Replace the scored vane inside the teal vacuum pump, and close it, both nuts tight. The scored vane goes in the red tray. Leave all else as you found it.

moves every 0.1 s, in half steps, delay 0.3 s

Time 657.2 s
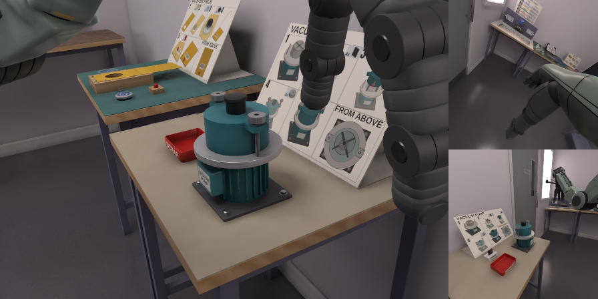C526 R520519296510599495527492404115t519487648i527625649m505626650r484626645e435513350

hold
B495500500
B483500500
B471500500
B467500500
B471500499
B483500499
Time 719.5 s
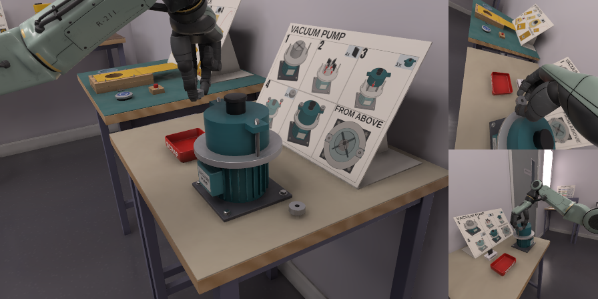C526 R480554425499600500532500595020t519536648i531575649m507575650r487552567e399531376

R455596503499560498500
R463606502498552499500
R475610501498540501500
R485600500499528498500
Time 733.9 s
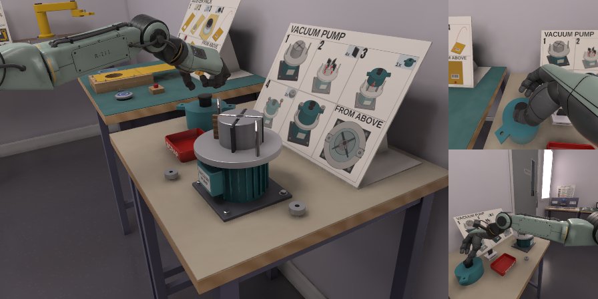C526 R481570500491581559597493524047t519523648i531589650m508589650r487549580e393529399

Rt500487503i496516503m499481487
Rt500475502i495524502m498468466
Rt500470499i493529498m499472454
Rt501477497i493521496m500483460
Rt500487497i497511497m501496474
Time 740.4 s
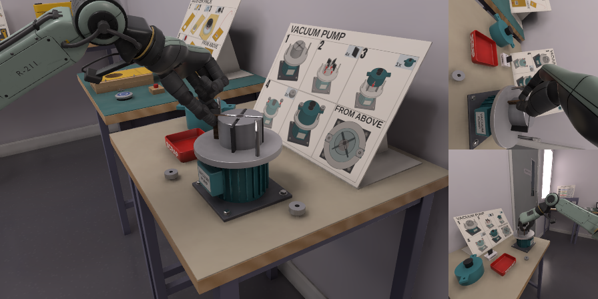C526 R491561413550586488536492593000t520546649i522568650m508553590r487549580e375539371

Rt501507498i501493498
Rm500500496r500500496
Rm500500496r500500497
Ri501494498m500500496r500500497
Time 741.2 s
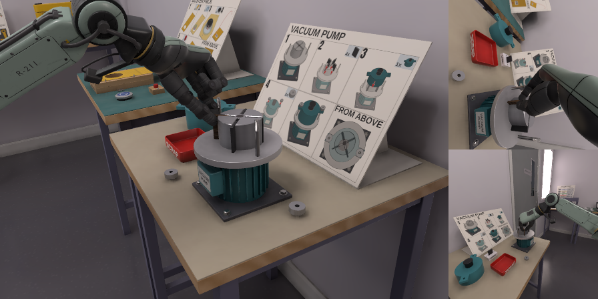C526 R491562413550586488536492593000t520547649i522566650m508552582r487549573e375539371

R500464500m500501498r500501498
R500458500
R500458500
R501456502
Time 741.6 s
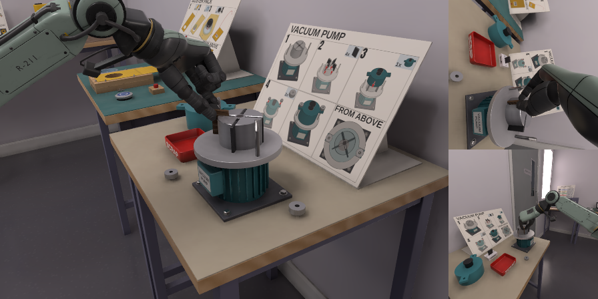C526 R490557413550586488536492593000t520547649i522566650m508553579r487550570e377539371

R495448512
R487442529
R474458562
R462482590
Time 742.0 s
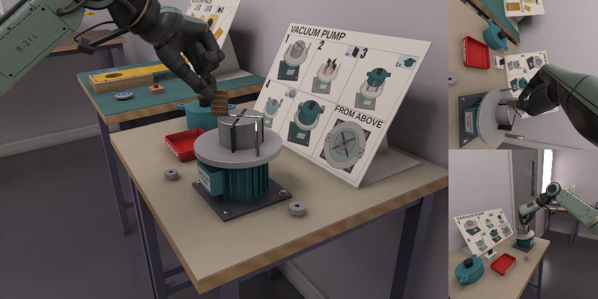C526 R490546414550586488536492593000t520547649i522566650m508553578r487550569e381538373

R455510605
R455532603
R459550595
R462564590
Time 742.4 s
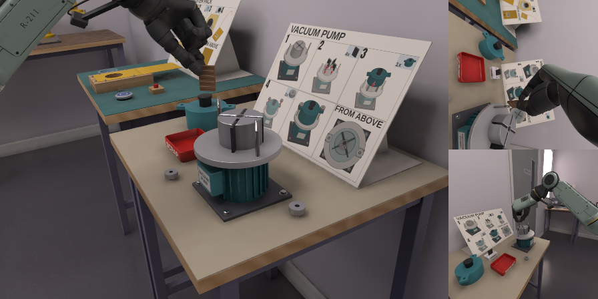C526 R482542432550586488536492593000t520547649i522566650m508553578r487550569e380538378

R463578581
R467586572
R474594555
R482598539
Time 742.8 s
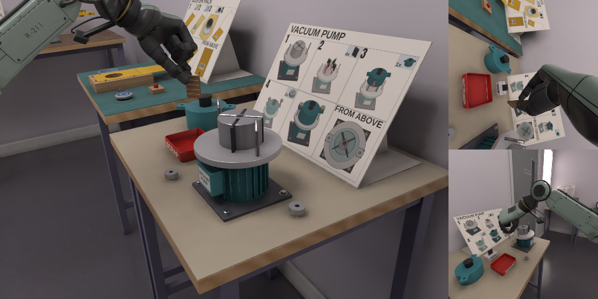C526 R474555452550586487536493593000t520547649i522566650m508553578r487550569e375538381

R489580520
R495552506
R500526500
hold
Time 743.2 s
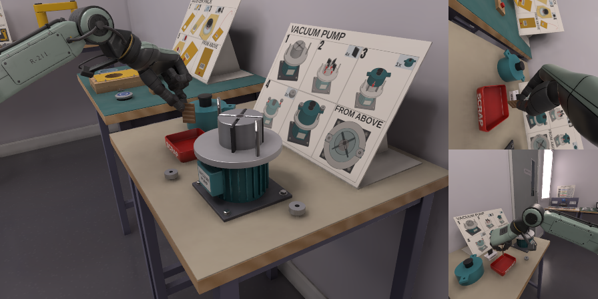C526 R469574461550586487536493593000t520547649i522566650m508553578r487550569e371539381

hold
hold
R499512498502500499500
R499522498504500499500
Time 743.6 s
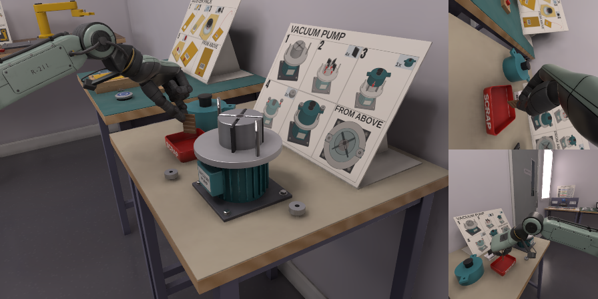C526 R469578461550586488536492593000t520547649i522566650m508553578r487550569e371539380

R499530498504500499500
R499536498504500499500
R498534499
R498526501
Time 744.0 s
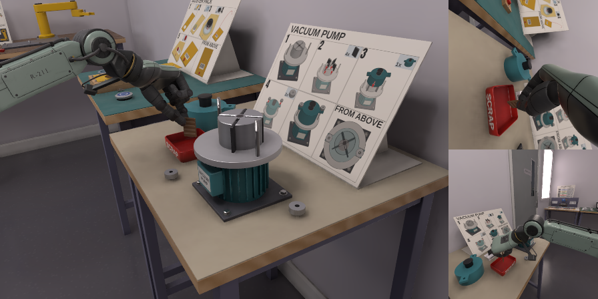C526 R469582461551586490536490593000t520547649i522566650m508553578r487550569e370539379

R500516500
R500510500
R500506500
hold
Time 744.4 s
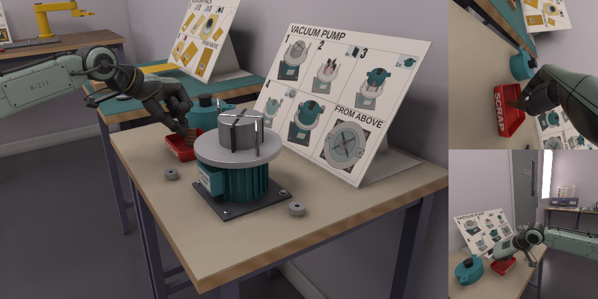C526 R469588461551585490536489593000t520547649i522566650m508553578r487550569e369540379

hold
Rt501505499i501496499r500501500
Rt500502500i500499500
Rt500499500i500501500r500499500
Rr500499500
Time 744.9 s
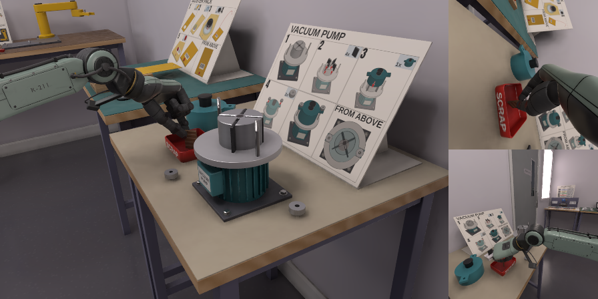C526 R469589461551585491536489593000t520547649i522566650m508553578r487550569e369540379

Rt500499500
Rt500499500i500501500
Rt500497500i499503500
Rt500493500i499506500m500500502r500500503
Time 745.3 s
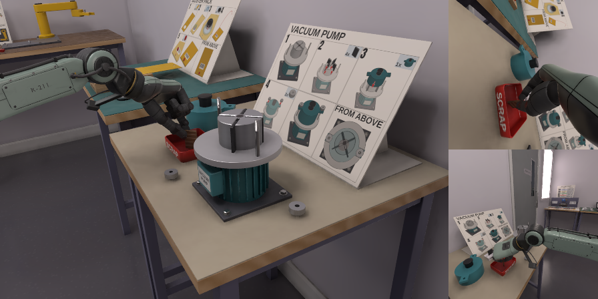C526 R469589461551585491536489593000t519545649i522568650m508553578r487550569e369540379

Rt500495500i499505500m500498505r500499506
Rm500498506r500499507
Rm500500503r500499506
Rm500500503r500500504
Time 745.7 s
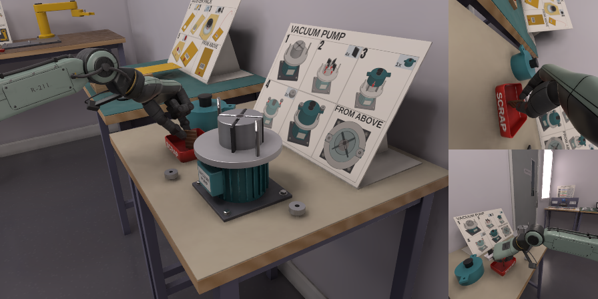C526 R469589461551585491536489593004t519540649i521572650m508553580r487549572e369540379

Rm500500503r500500503
Rm500500503
Rm500500503
Rm500500503
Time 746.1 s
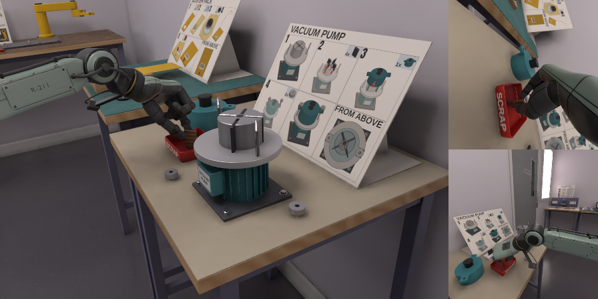C526 R469589461551585491536489593004t519539649i521574650m508552585r487548579e369540379

Rm500500503
R500498500m500501502
R500486500
R502474499500502500500
R507464504501510502500
R520458511501520504500
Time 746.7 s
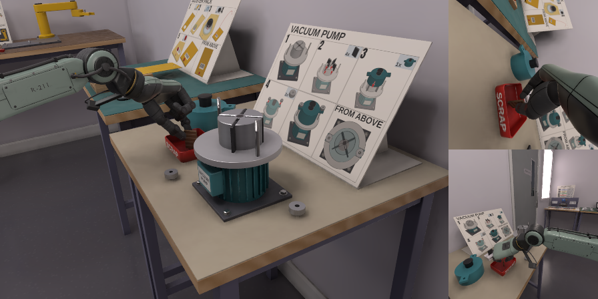C526 R469588461551585491536489593004t519539649i521574650m508552590r487548579e369540379

R545466526502534506500
R569476538500546508500
R576486540499548504500
R569494538498542501500
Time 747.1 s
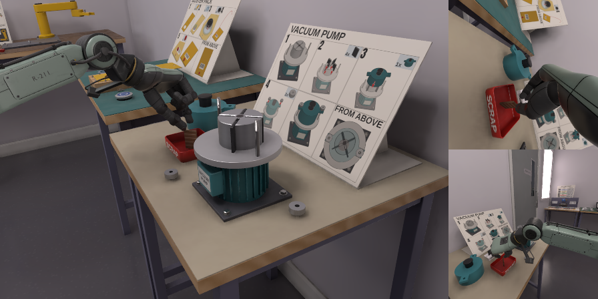C526 R472580462548587486546489588005t519539649i521574650m508553590r487548579e375538384

R562496534498538501500
R552498529498534501500
R542502521498528499500
R537506519495524497500
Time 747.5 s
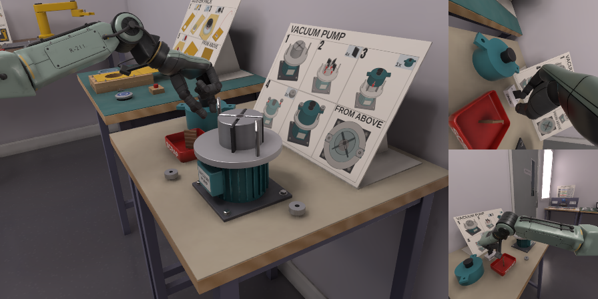C526 R488578470537588471573491567005t519539649i521574650m508553590r487548579e390528403

R535506519495522497500
R528508517498522499500
R520512513498520499500
R510510507497512497500
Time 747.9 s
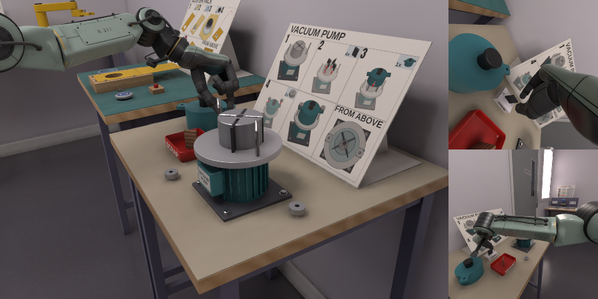C526 R497579475530587461586493550005t519539649i521574650m508553590r487548579e400517416

R502504501499504498500
hold
hold
R502502499
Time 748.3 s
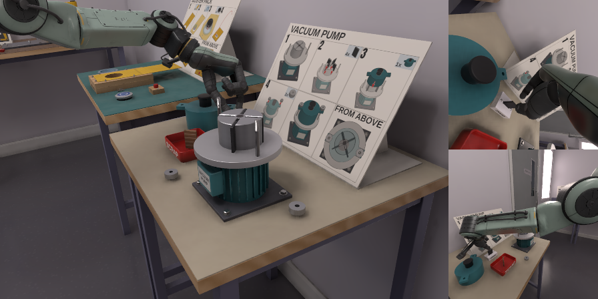C526 R500581477526586455592492539005t519539649i521574650m508553590r487548579e405508424

R502512499
R502520499
R499524498
R499526498
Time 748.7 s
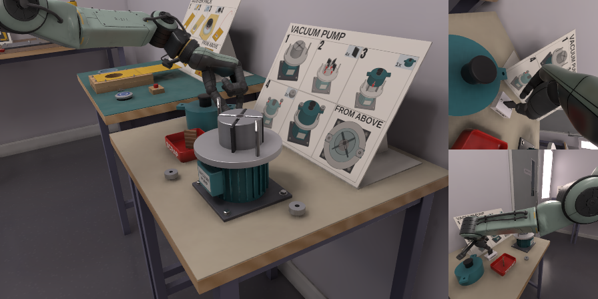C526 R500581477526586456592492539005t519539649i521574650m508553590r487548579e405508424

R499522498
R500514500
R500508500
hold
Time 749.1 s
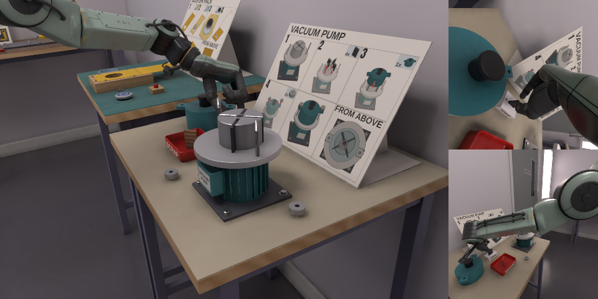C526 R500587476526586456592492539005t519539649i521574650m508553590r487548579e407504426

hold
hold
Rt500504500i500497500
Rt500506500i501495500
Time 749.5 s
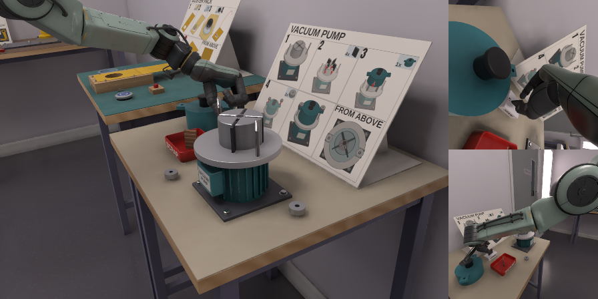C526 R501588476526586456592492539005t519539649i521574650m508553590r487548579e408503427

hold
Rt500505500i501495500
Rt500505500i500495500
Rt500505500i500495500
Rt500502499i500498499
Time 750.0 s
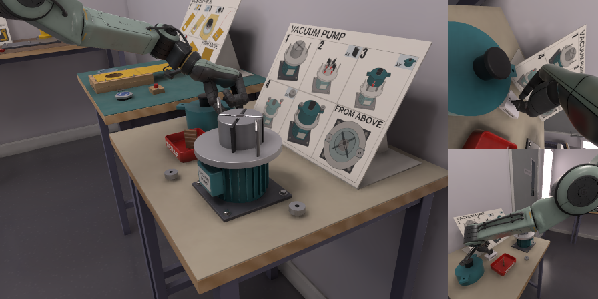C526 R501588476526586456592492539000t519545649i522569650m508553590r487548579e408503427

Rt501506497i501494497m500500497r500500498
Rm500499496r500500496
Rt501508498i501493498
Rm500500496r500500496
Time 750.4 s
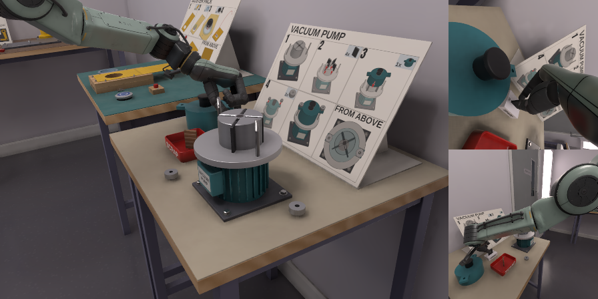C526 R501588476526586456592492539000t519546649i522567651m508553590r487548579e408503427

R500494500m500500496r500500497
R500484500m500500496r500500497
R500474500m500500496r500501497
R499468498
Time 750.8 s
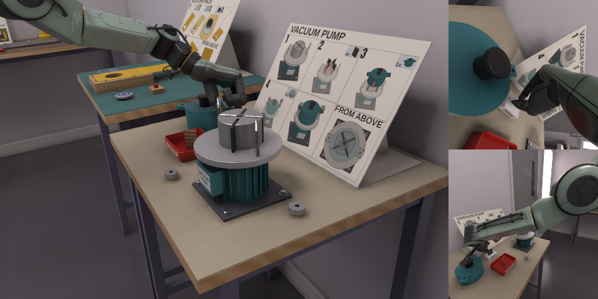C526 R501588476526586456592492539000t519547649i522567650m508552585r487548575e408504426

R501460496500498500500m500501497r500501498
R500456492500494500500r500501498
R499450488500492500500
R496448480501490502500
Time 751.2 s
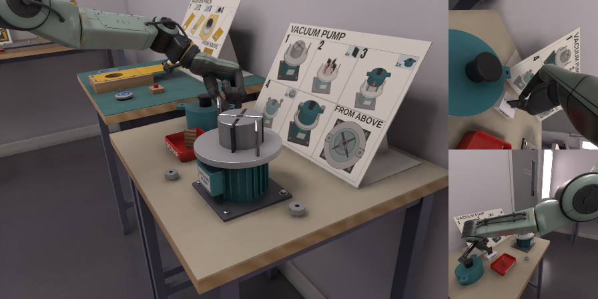C526 R501582476526586456591492540000t519547649i522567650m508552580r487549571e405509422

R494448473501488502500
R493448469502488501500
R494448464502488501500
R492448452501484502500
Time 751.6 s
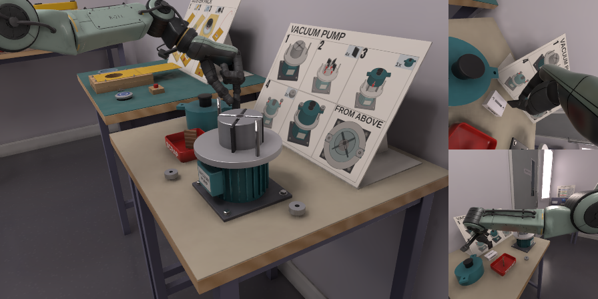C526 R500571473529586459588492546000t519547649i522567650m508553579r487550570e400518414

R490448445501482502500
R489448434501480502500
R486448423501478502500
R485450413501476502500
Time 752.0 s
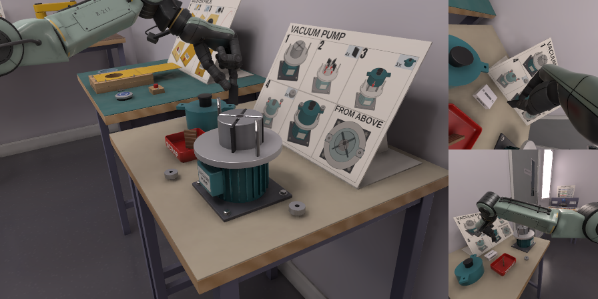C526 R498559464533587464582492556000t519547649i522567650m508553579r487550570e396526404

R485454404498472501500
R483458399498470501500
R481466393498468501500
R480476389498468499500
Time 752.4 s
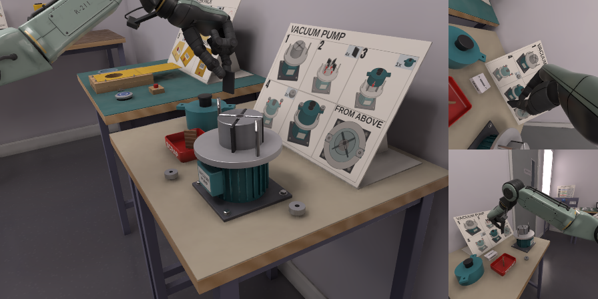C526 R495547447539588472571491570000t519547649i522567650m508553579r487550570e391532390

R482496395498468499500
R486512408498468499500
R491524440498476499500
R498528471498486499500
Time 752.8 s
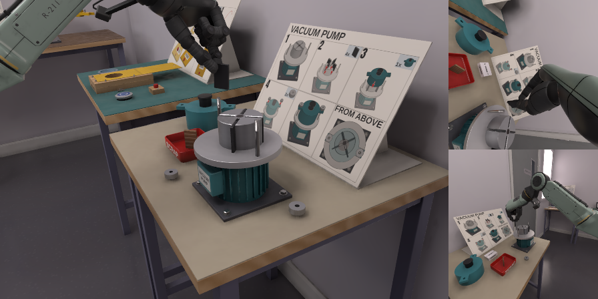C526 R491540424546587482551491586000t519547649i522567650m508553579r487550570e385537377

R501520489498494501500
hold
R500502500
hold
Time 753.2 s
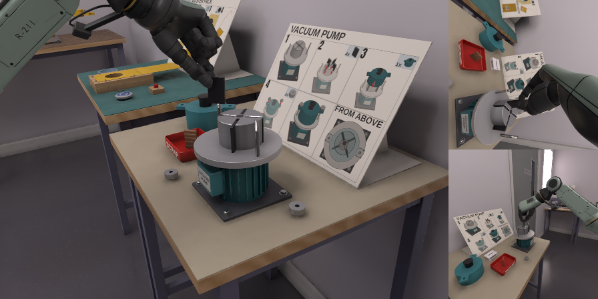C526 R490545413551586488536491593000t519547649i522567650m508553579r487550570e381538372

hold
R500506500
R500512500
R499516498
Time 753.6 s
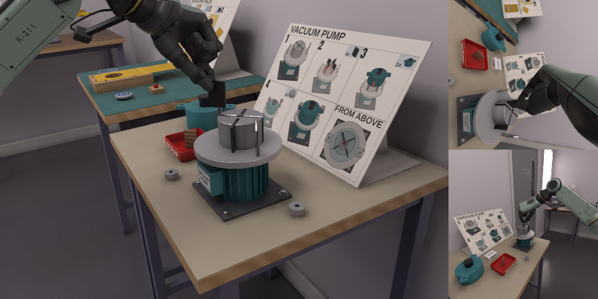C526 R490545413550586488536492593000t519547649i522567650m508553579r487550570e381538372

R499514498
R498512501
R498512501
R500510500
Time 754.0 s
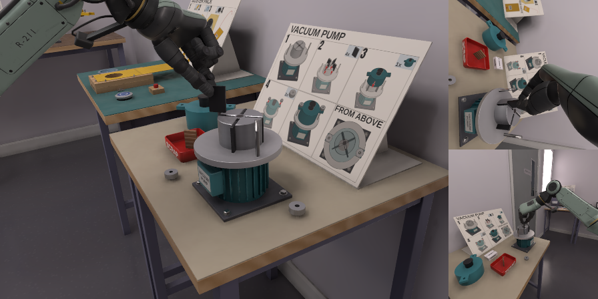C526 R490548413550586488536492593000t519547649i522567650m508553579r487550570e380538372

R502508499
R500506500
hold
hold
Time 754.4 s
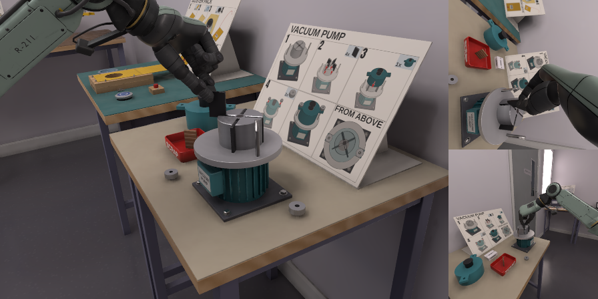C526 R490550413550586488536492593000t519547649i522567650m508553579r487550570e379538372

hold
R499506498
R499514498
R499518498
R499520498
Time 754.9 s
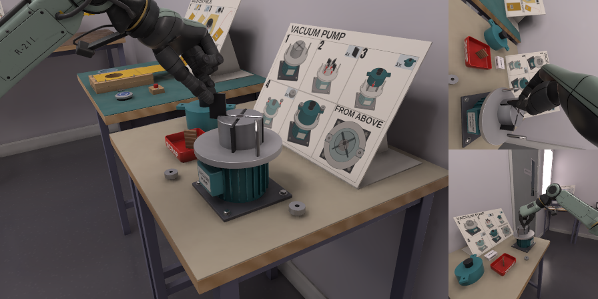C526 R490551413550586488536492593000t519547649i522567650m508553579r487550570e378539372

R499522498
R498522499
R499522498
R500524500
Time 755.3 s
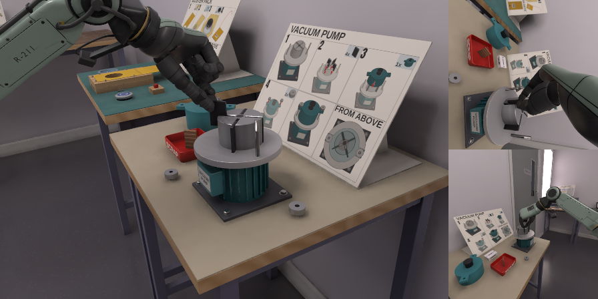C526 R490556413550586488536492593000t519548649i522567650m508553579r487550570e377539371

R500522500
R499518498
R502508499
R504504499
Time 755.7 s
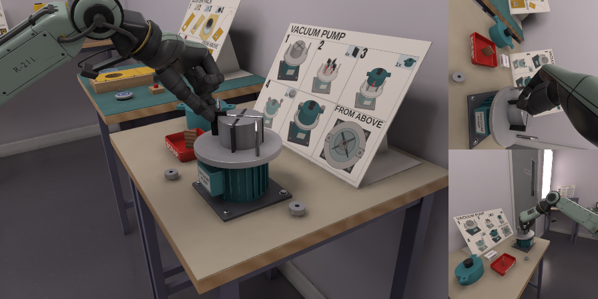C526 R489561413550586488536492593000t519548649i522567650m508553579r487550570e375539371

hold
R503502497
hold
hold
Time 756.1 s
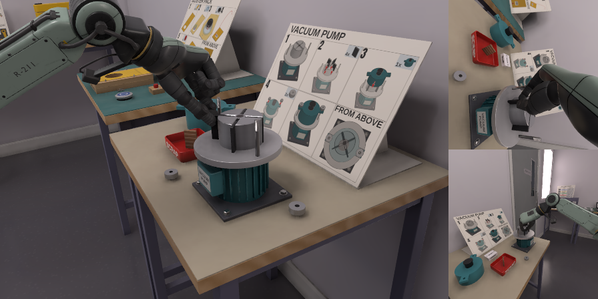C526 R490562412550586488536492593000t519548649i522567650m508553579r487550570e375539371

Rt500504498i501494498m500500499
Rt500501499i500498499
Rt500499500i500501500m500500501
Rm500500501
Rt500499500i500501500
Rt500499500i500501500
Rt500497500i499503500
Rt500493500i499506499m500500502r500499503
